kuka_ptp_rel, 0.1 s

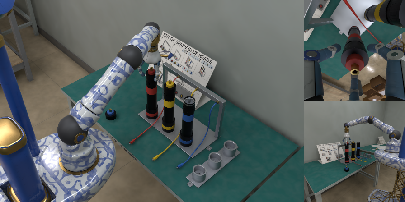R joints 3 53 42 66 -35 73 -157, 613 183 1016, 0 0 -100, -97 -24 0, 68, tips 0 -42 146, 36 21 146, -36 21 147. Torso joints 597. Base. Camera -321 -867 2132, 49 55 -68, 74 -67 0

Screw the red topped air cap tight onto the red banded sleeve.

GRIP(67.1)
SET_index({index_x -0.4, index_y -1.1, index_z 0.0})
SET_middle({middle_x 1.5, middle_y -1.0, middle_z -0.5})
